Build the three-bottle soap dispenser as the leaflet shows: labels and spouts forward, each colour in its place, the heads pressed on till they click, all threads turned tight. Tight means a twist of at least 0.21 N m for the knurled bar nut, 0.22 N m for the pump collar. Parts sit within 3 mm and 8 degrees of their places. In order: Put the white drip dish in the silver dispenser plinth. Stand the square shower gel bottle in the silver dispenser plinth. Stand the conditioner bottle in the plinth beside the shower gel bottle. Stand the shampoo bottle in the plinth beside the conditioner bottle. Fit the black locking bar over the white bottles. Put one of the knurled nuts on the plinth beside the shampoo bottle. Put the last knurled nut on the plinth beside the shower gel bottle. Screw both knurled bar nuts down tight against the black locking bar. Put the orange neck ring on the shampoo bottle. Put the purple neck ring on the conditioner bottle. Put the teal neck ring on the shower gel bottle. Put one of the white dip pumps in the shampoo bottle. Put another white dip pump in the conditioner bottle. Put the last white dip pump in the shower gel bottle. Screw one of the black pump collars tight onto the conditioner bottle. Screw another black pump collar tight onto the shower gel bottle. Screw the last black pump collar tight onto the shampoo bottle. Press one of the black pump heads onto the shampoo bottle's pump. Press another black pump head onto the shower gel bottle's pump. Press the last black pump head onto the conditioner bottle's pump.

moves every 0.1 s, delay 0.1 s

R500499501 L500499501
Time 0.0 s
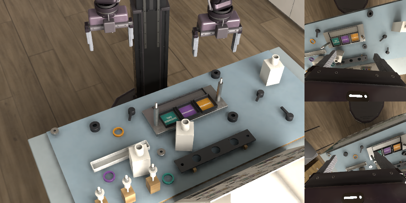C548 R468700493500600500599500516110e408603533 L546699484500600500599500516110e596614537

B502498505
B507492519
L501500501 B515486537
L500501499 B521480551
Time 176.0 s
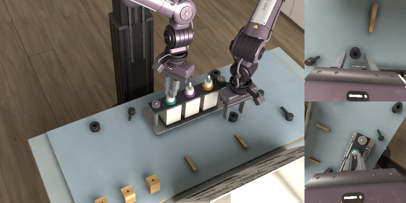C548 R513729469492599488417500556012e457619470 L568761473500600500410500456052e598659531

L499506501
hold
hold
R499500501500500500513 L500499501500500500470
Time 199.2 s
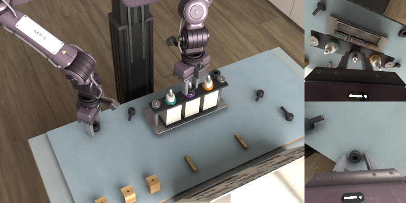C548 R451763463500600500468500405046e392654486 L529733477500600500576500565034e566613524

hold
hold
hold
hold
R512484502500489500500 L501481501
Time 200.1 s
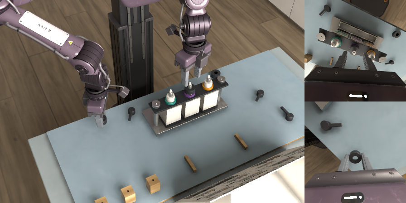C548 R461751464501600500503500400035e398651480 L531719481500600500566500575046e572604533

R543469505500466500500 L524508538500467500503
R543470506500465500500e537482477 L524521540500467500500
R542470506500465500500e540471480 L522525539500467500505
R541469505500466500500e543464484 L522527538500467500500
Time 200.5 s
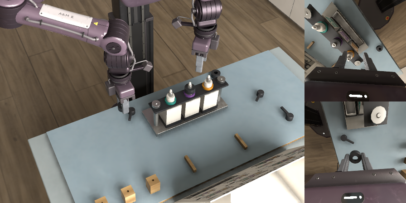C548 R480737466500600500554499416034e413642471 L541723497500600499521501598050e587608539

R542468505500466500500e544466488 L522527538500467500500
R543469506500466500500e545465493 L521528537500468500500e536531510
R542471506500466500500e543469498 L521529536500468500500e543547515
R542473505500468500500e540477500 L521529535500468500500e543552522
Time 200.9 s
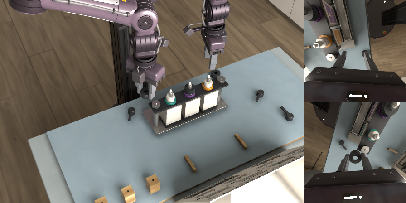C548 R498724468500600500589500454034e432627467 L551736513500600500472500596051e603622544

R539478505500471500500 L519529532500470500500e538552526
R526492505500479500500 L514528524500477500500e525547521
R514505503500488499500 L507524515500485500500e514533513
R504507500500495499500 L502514506500493499500e505516504
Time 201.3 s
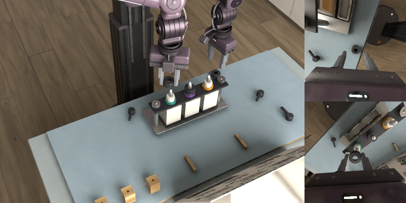C548 R513718470499600500600501491034e444623467 L559749525500600500436500577051e615642553

L499504501500498499500
hold
hold
R500499502
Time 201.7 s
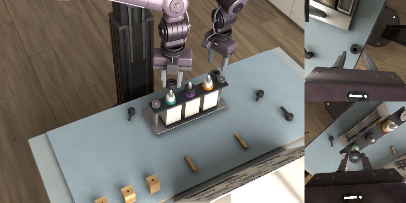C548 R514719469500600500600500493034e444623467 L559751525500600500433501574051e615643553

hold
L499499500
R498500501 L498499500
hold
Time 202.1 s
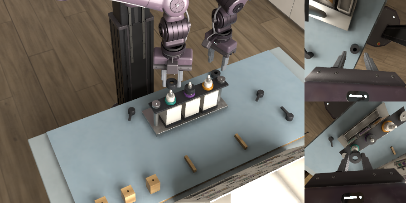C548 R514719470500600500600500493034e444623467 L559751525500600500433500575051e615643553

hold
hold
R499507501
R499514500
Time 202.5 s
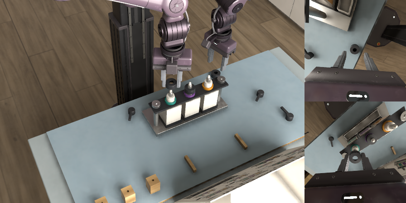C548 R514719470500600500600500493034e444624467 L559751525500600500433501575051e615643553

R499514500
R499511500
R499509501
R499508501
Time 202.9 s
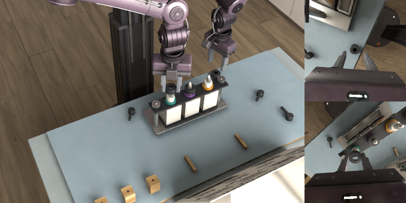C548 R514725469500600500600500493034e445627466 L559751525500600500433500575051e615643553

R499509501
R499510501
R499510501
R499509501
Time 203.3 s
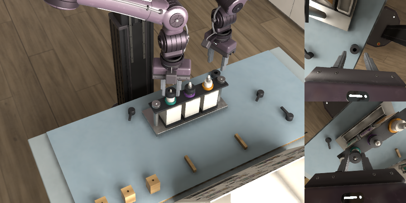C548 R514730469500600500600500493034e446629465 L559751525500600500433500575051e615643553

R499505501
hold
hold
R499501501500522500500
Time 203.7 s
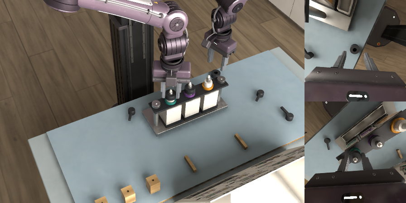C548 R514731470500600500600500493034e447630465 L559751525500600500433501575051e615643553

R499501501500545500500
R499501501500553500500
R499501500500554500500e498510497
R499501500500554500500
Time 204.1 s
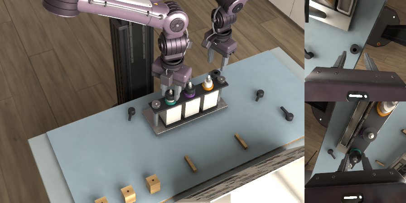C548 R514731470500600500576500436034e445634464 L559751525500600500433500575051e615643553

R499501501500554500500e499508498
R499501501500554500500e502500500
R499501501500554500500
R499501501500554500500e502500500
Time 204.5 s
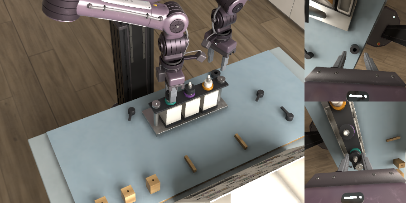C548 R514732470500600500506500400034e445636463 L559751525500600500433501575051e615642553

R499501500500554500500e503496501
R499501500500553500500
R499501500500553500500e500504499
R499501500500554500500e502500500
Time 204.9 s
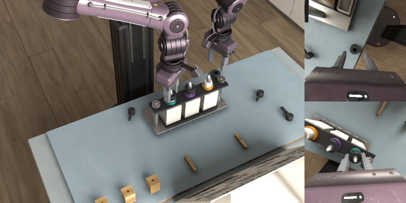C548 R514732470500600500432500427034e445635463 L559751525500600500433500575051e615642553

R499501501500554500500
R499501501500554500500e502502500
R499501500500554500500e504498501
R499501500500554500500
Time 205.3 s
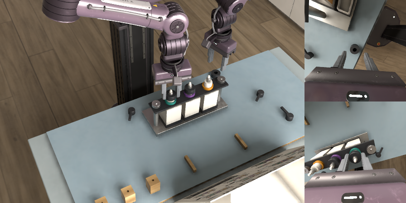C548 R514732470500600500400500499034e445635464 L559751525500600500433500575051e615643553

R499501500500554500500e502500500
R499501500500554500500e502499500
R499501500500554500500
R499501500500554500500e502500500
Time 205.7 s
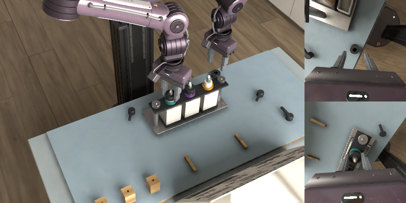C548 R514732470500600500431500572034e445636463 L559751525500600500433501575051e615643553

R498501500500554500500e503496501
R498501501500554500500
R499501501500554500500e502502500
R499501500500554500500e502499500
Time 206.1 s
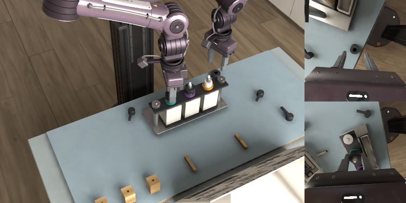C548 R514732470500600500505500600034e445636463 L559751525500600500433500575051e615643553

R498501500500554500500
R498501500500554500500
R499501501500550500511e499510498
R499501501500531500500
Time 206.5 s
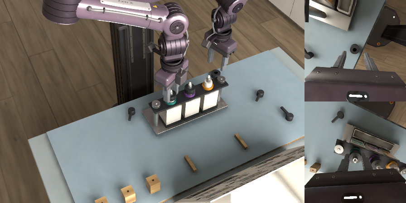C548 R514732470500600500576500566034e444639463 L559751525500600500433500575051e615642553

R499501501500511500500
hold
hold
R499500500
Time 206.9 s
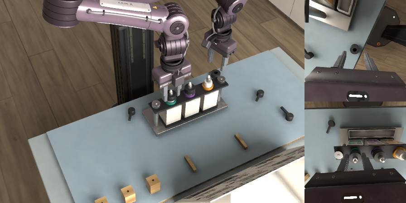C548 R514732470500600500586500551045e444639463 L559751525500600500433500575051e615642553

R499499501500496500500
R499499501500477500500
R499499501500457500500e505490502
R499499501500448500500
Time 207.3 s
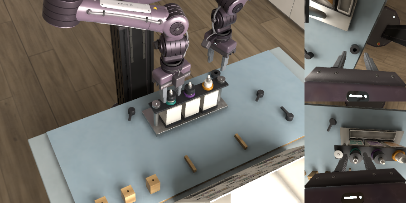C548 R514733469500600500572500570045e445637463 L559751525500600500433500575051e615642553

R500499501500446500500
R499499501500445500500e505491502
R499499501500445500500
R499499501500446500500e506488503
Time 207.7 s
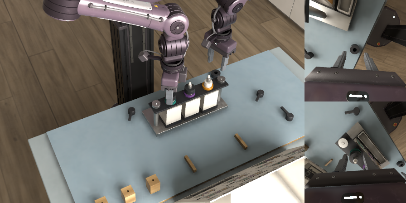C548 R514732469500600500497500600045e446633464 L559751525500600500433500575051e615642553

R500499501500446499500
R499499501500446499500
R499500501500445500500e506489503
R500499501500445500500
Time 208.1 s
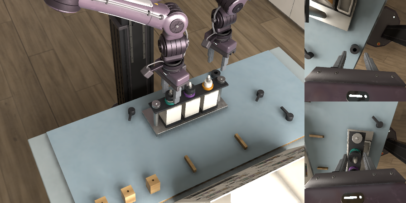C548 R513732470500600500425500566045e448628465 L559751525500600500433500575051e615642553

R500499501500446500500
R499499501500446499500e506488505
R499500501500446499500
R499499501499446499500e502498501
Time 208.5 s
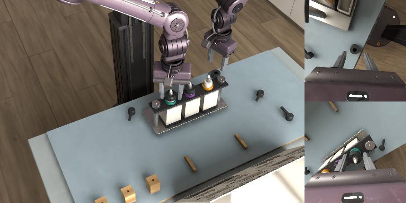C548 R514732469500600501401500489045e450623467 L559751525500600500433500575051e615642553

R499499501500446500500
R499500500500446500500e501503499
R500499500500446499500
R499499501500446500500e501501500
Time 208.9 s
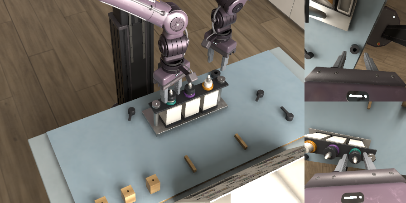C548 R514732469500600500441500419045e450623467 L559751525500600500433500575051e615643553

R499499501500445500500
R499500501500446500500e500504498
R499499501500446499500
R499500501500446499500e501500500
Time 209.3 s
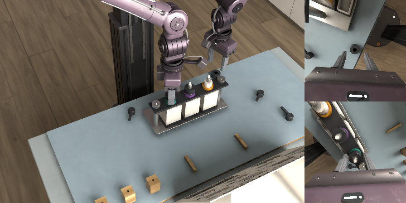C548 R514732470500600500519500402045e450623467 L559751525500600500433500575051e615642553

R499499501500445500500e502501500
R499499501500446500500
R500499501500446500500
R499499501500446500500
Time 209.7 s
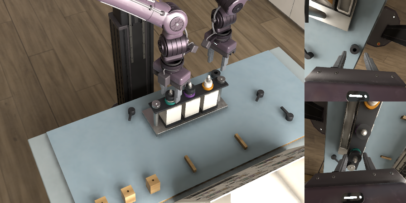C548 R514732469500600500586500448045e451621468 L559751525500600500433500575051e615643553

R499499501500450500500
R499499501500469500500
R499500500500489500500
hold
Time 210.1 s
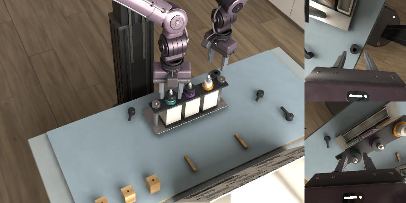C548 R513732470500600500600500504045e453618470 L559751525500600500433500575051e615643553

R499499501500500500478
hold
hold
hold
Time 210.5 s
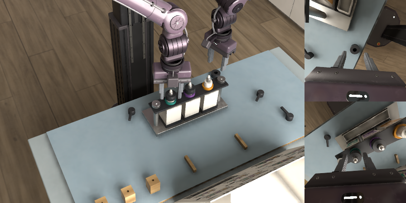C548 R513732470499600500600501505045e453618470 L559751525500600500433500575051e615643553

hold
hold
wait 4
R498500500
hold
